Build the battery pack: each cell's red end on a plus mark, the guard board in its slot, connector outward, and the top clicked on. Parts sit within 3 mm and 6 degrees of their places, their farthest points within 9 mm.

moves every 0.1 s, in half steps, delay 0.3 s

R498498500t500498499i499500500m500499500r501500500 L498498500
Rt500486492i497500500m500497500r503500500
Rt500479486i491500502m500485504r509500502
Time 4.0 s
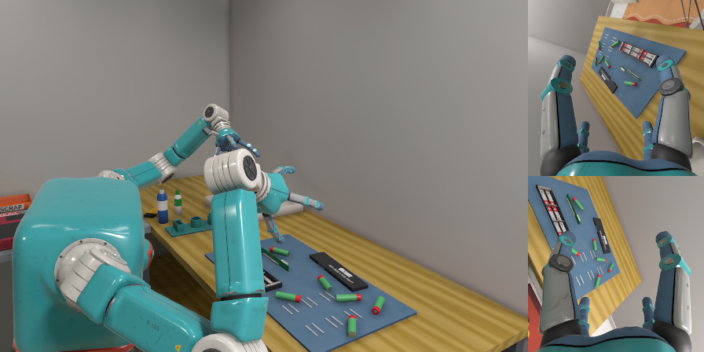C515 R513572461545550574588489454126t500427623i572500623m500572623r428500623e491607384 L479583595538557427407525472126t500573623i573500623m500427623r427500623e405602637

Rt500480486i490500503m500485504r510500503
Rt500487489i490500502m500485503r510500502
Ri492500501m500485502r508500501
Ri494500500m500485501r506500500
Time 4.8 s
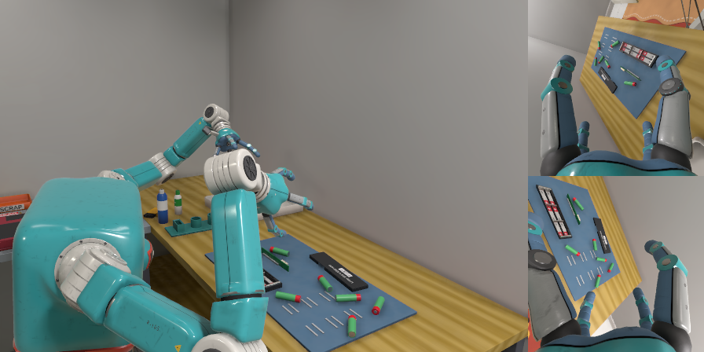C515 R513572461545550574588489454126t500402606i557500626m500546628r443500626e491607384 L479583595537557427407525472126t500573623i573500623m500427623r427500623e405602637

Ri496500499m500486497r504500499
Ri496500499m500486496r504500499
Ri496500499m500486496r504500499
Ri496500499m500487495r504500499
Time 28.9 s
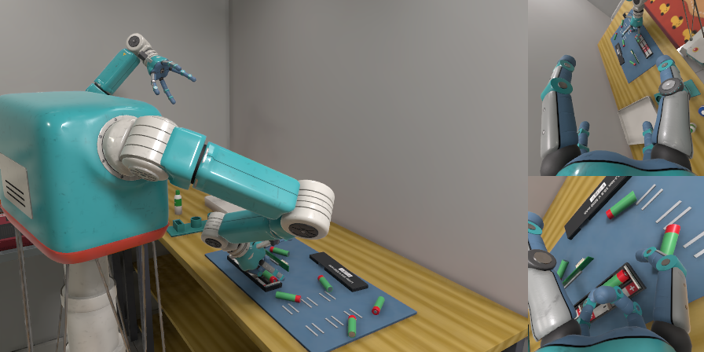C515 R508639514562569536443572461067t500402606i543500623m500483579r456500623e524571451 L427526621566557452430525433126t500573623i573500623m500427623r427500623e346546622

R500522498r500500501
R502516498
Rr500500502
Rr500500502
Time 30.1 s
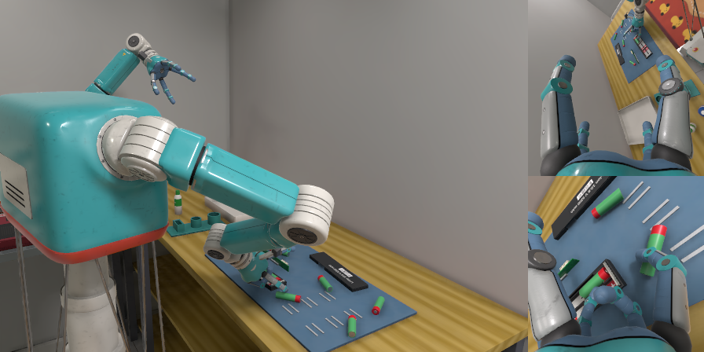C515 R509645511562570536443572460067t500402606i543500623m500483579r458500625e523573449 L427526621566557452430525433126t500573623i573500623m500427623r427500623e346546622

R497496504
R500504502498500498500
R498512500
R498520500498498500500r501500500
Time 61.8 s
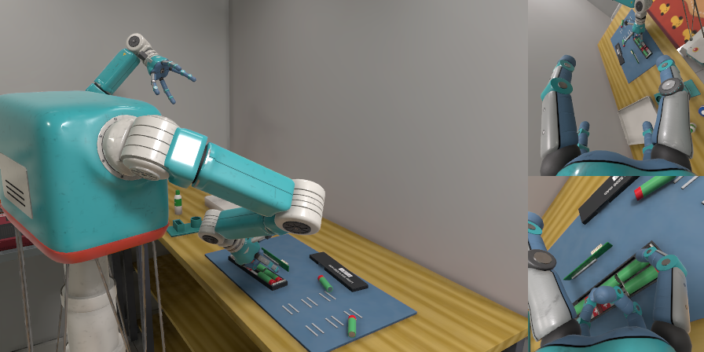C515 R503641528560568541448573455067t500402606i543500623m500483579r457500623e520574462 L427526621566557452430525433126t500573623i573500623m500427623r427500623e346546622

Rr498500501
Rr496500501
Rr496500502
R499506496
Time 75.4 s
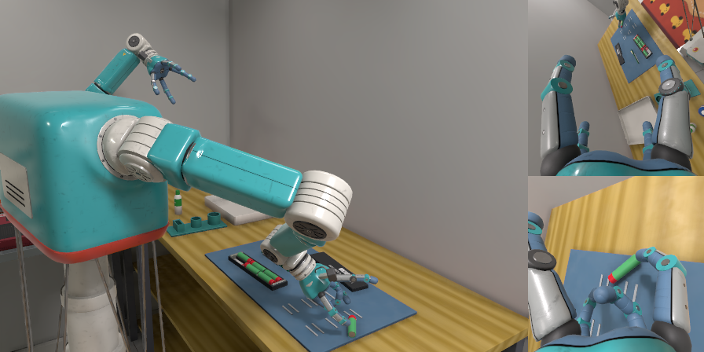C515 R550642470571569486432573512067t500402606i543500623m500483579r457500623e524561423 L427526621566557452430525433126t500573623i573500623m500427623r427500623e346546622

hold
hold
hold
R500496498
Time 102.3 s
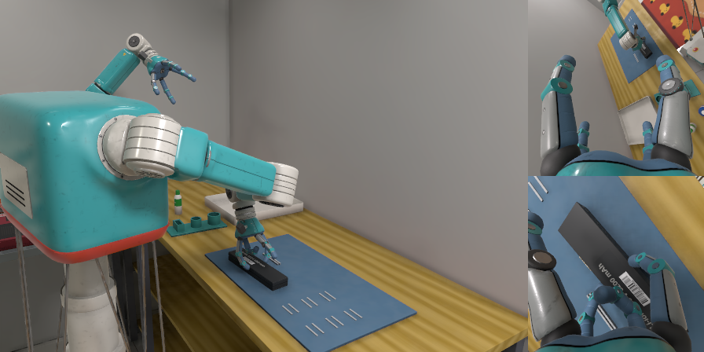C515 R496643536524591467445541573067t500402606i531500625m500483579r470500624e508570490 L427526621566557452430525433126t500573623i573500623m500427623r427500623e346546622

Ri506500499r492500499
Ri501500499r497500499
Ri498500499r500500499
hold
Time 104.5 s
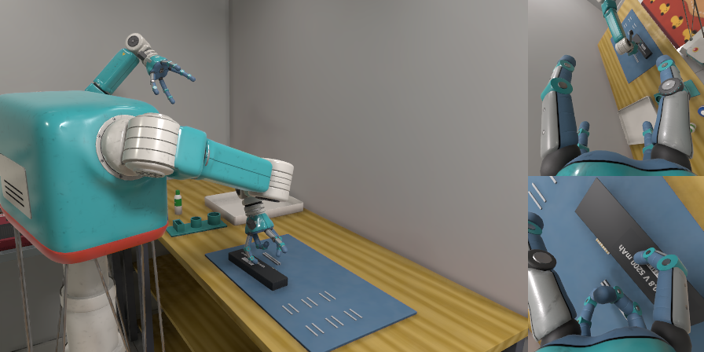C515 R504642542526591468446541573067t500402606i539500621m500483579r460500623e506569493 L427526620566557452430525433126t500573623i573500623m500427623r427500623e346546622

R498484498e513486494
R486480488503502496500i496500502
R471484476498500500500i501500501
R462496470495500503500i505500500
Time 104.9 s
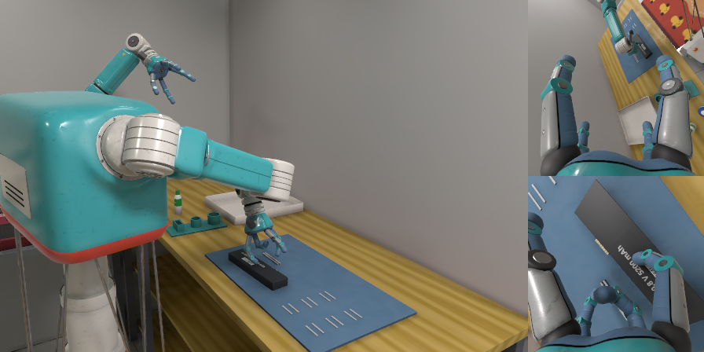C515 R503642542526591468446541573067t500402606i537500623m500483579r460500623e506568493 L427526621566557452430525433126t500573623i573500623m500427623r427500623e346546622

R468504473495500503500i505500499
R480514483496500501500
R493518495
R498516500
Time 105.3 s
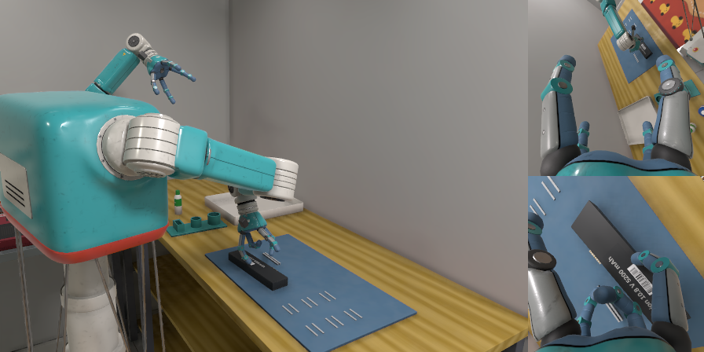C515 R497640537525591467446542573067t500402606i537500624m500483579r460500623e508567491 L427526621566557452430525433126t500573623i573500623m500427623r427500623e346546622

R498510500
hold
hold
hold
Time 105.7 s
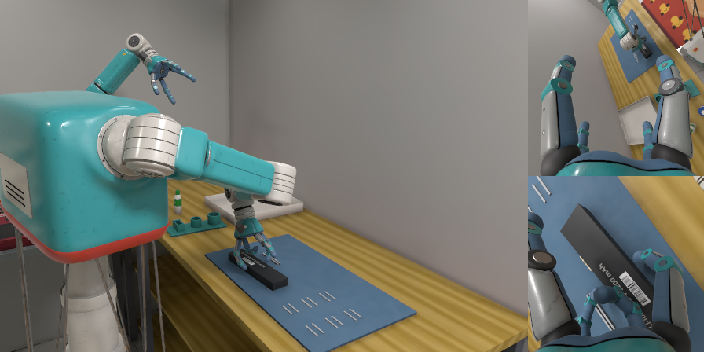C515 R496644536525590465446543572067t500402606i539500623m500483579r460500623e507570491 L427526621566557452430525433126t500573623i573500623m500427623r427500623e346546622

Ri490500500r510500500
hold
Ri490500500r510500500
Ri493500500r507500500
R500498498i492500499r509500499
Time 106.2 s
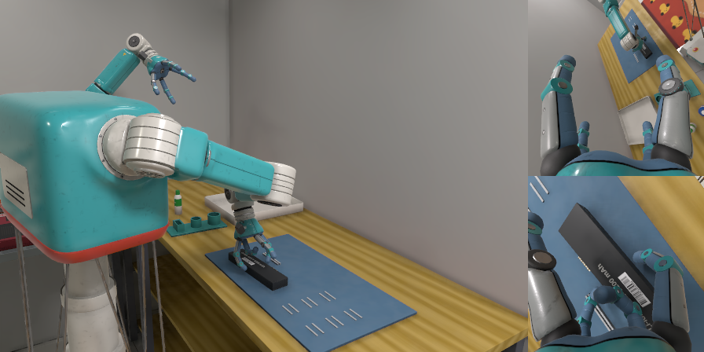C515 R496644536525590465446543572067t500402606i538500623m500483579r462500623e507570491 L427526621566557452430525433126t500573623i573500623m500427623r427500623e346546622

Ri489500498r511500499
Ri487500496r512500497
Ri486500496r514500496
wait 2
R498494498
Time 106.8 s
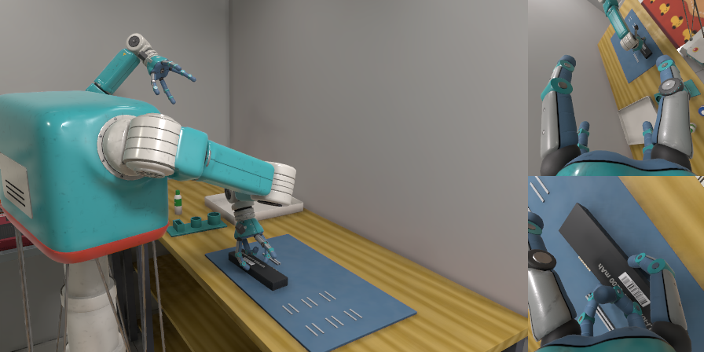C515 R496644536525590465446543572067t500402606i530500624m500483579r469500624e507570491 L427526621566557452430525433126t500573623i573500623m500427623r427500623e346546622

R498490498
R500490500
R500490500
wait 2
Ri498500499r501500499
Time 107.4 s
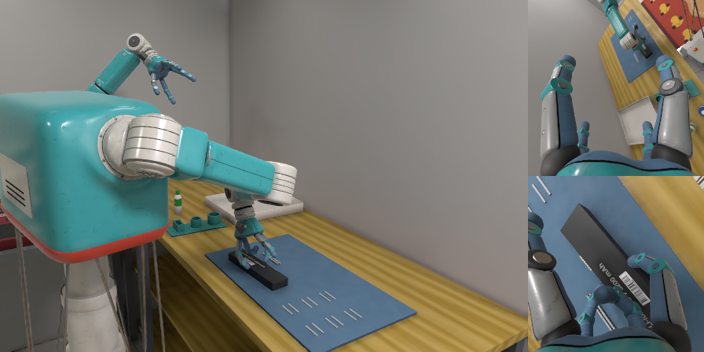C515 R496643536525590465446543572067t500402606i530500624m500483579r470500624e507570491 L427526621566557452430525433126t500573623i573500623m500427623r427500623e346546622

hold
R498496500
R498480500i497500499r502500499
R498466500i496500499
R502474500i498500500
R506490501i501500500r500500501
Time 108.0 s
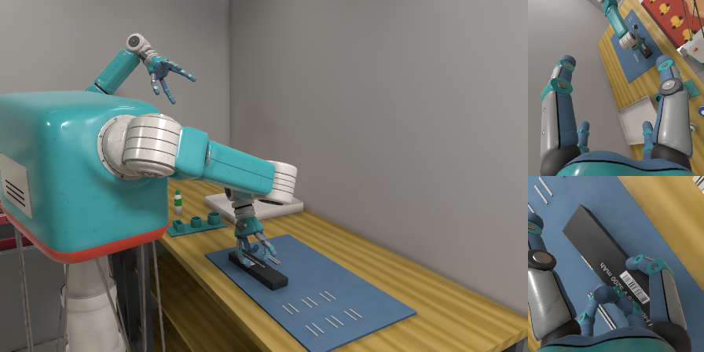C515 R496642536525590465446543572067t500402606i527500623m500483579r473500623e507569491 L427526621566557452430525433126t500573623i573500623m500427623r427500623e346546622

R504496501r499500501
hold
Ri501500501
Ri510500501r491500500
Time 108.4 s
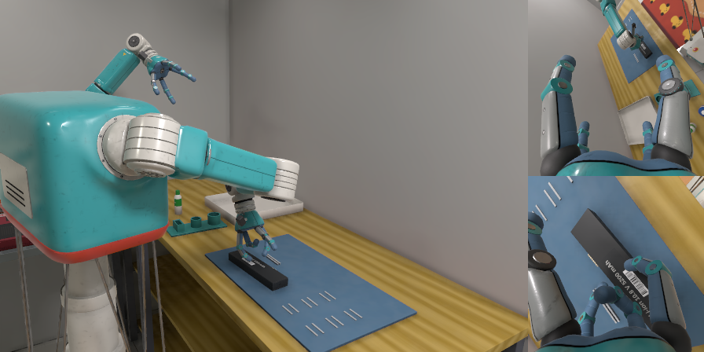C515 R497638537525590465446543572067t500402606i525500623m500483579r474500623e509567491 L427526621566557452430525433126t500573623i573500623m500427623r427500623e346546622

hold
Ri509500500r491500500
Ri508500500r492500500
hold
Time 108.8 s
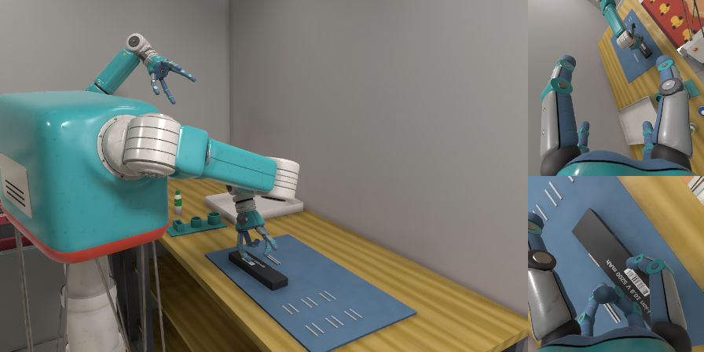C515 R497638537525590465446543572067t500402606i532500624m500483579r468500623e509567491 L427526621566557452430525433126t500573623i573500623m500427623r427500623e346546622

hold
hold
hold
hold
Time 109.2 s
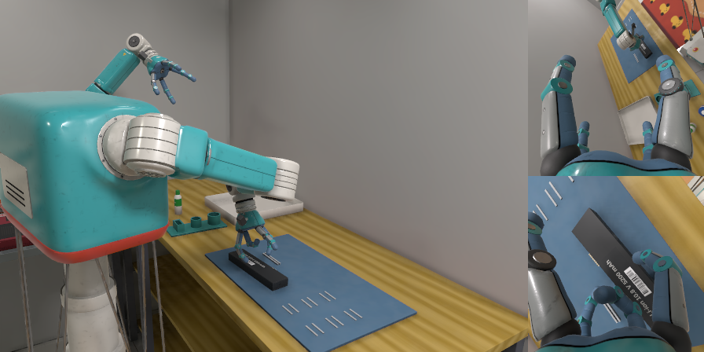C515 R497638537525590465446543572067t500402606i539500624m500483579r461500623e509567491 L427526621566557452430525433126t500573623i573500623m500427623r427500623e346546622

hold
R498460498t500513510i519500499m500514524r481500500
R498422498t500531518i527500500m500559546r473500500e522450499
R494402489t500522515i527500500m500582541r473500500e530416500
R489400480i519500499m500575520r481500499e528396502
R486392474i509500499m500544500e525390496
R486390472m500520495e517394492
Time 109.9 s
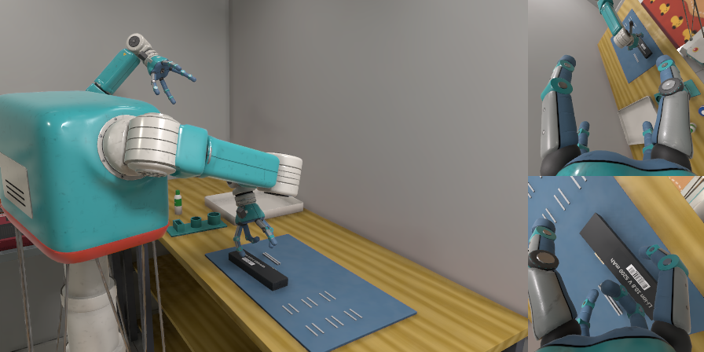C515 R497628536525590466446543572074t500422620i559500624m500510616r441500624e513557491 L427526621566557452430525433126t500573623i573500623m500427623r427500623e346546622

R489412476e512422490
R492442485e503448494
R495470493e500476498
Re500488498
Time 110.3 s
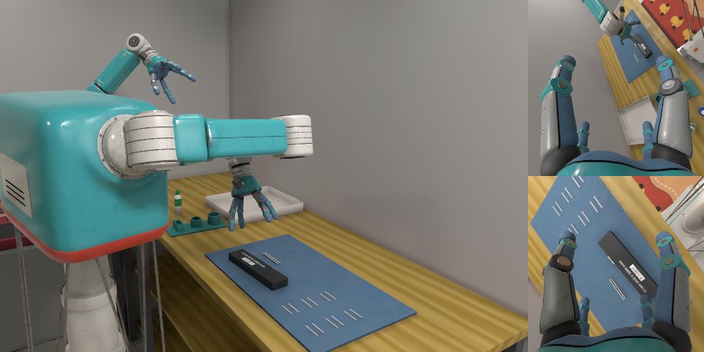C515 R494605531525590466446543572126t500427623i573500623m500570624r427500623e517536489 L427526621566557452430525433126t500573623i573500623m500427623r427500623e346546622

hold
hold
hold
hold
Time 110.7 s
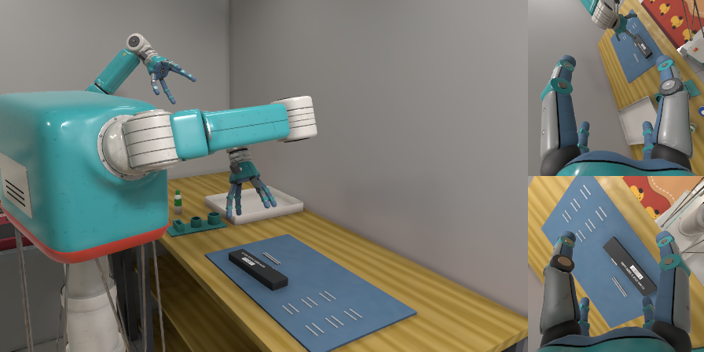C515 R494600530525590465446543572126t500427623i573500623m500572623r427500623e517532489 L427526621566557452430525433126t500573623i573500623m500427623r427500623e347547622

hold
hold
hold
hold
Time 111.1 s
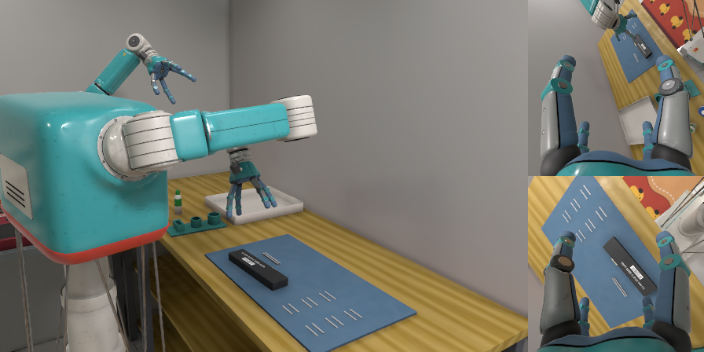C515 R494600530525590465446543572126t500427623i573500623m500572623r427500623e517532489 L427526621566557452430525433126t500573623i573500623m500427623r427500623e347546622

hold
hold
hold
hold
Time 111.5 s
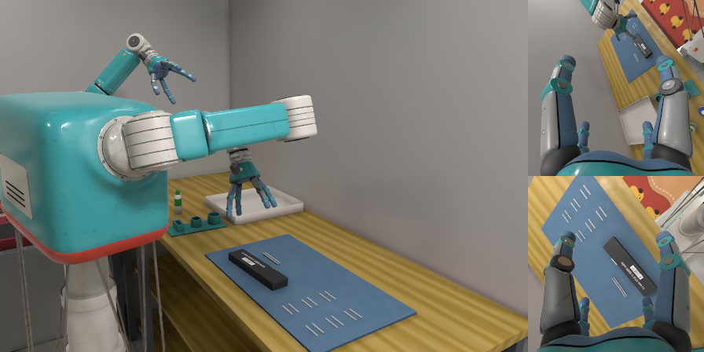C515 R494600530525590465446543572126t500427623i573500623m500572623r427500623e517532489 L427526621566557452430525433126t500573623i573500623m500427623r427500623e346546622

done
